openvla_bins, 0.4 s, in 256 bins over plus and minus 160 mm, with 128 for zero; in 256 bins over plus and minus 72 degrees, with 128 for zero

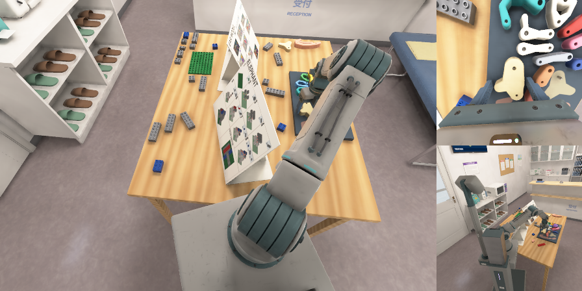R 408 -166 985, 1 53 85, 99 -12 7, 74. Base. Head -16 58. Camera 789, 0 -53 -85

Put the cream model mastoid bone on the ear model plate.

129 122 107 128 128 128 172 128 128 128 128 128
